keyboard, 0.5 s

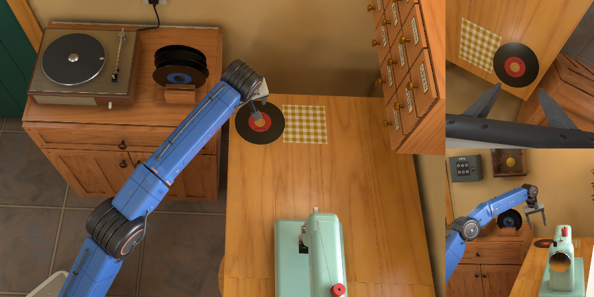R 90 1237 757, 12 94 30, -95 20 -23, 88. Camera 2131, 1 90 44, 100 -1 0

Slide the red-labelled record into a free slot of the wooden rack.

> d73 f63 w4 i10 e12 j10
